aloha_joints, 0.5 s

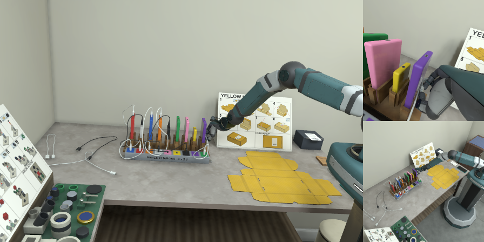R joints 63 75 67 -7 35, 429 -644 72, 41 -4 -91, 0 -100 5, 2, tips 17 35 107, 18 59 108, 7 45 63. Torso joints 767. Base. Camera 695 742 707, -9 -93 -37, -99 6 10
[1.093, 1.302, 1.165, -0.124, 0.616, 0.02, 0.017, 0.035, 0.107, 0.018, 0.059, 0.108, 0.007, 0.045, 0.063, 0.767, 0.000, 0.000, 0.000]

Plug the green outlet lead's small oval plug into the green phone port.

[1.090, 1.305, 1.153, -0.110, 0.597, 0.00, 0.018, 0.040, 0.105, 0.019, 0.054, 0.105, 0.007, 0.045, 0.063, 0.767, 0.000, 0.000, 0.001]
